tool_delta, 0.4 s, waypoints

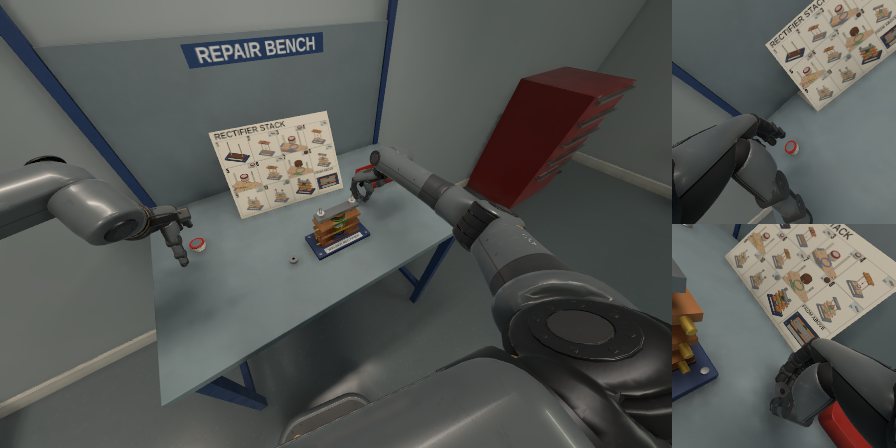R 96 562 668, -2 100 0, -79 -1 61, 19, tips 17 27 123, 25 62 125, 6 61 125, -14 43 57. L -364 419 333, 0 100 1, 42 1 -91, 96, tips 17 13 122, 29 -106 123, 6 -107 125, -18 -107 121. Base. Head -19 47. Camera 594, 0 73 68, 100 0 0

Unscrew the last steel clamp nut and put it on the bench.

R500501502500500500485t501510497i500495498m500494497r500499500 L500500500
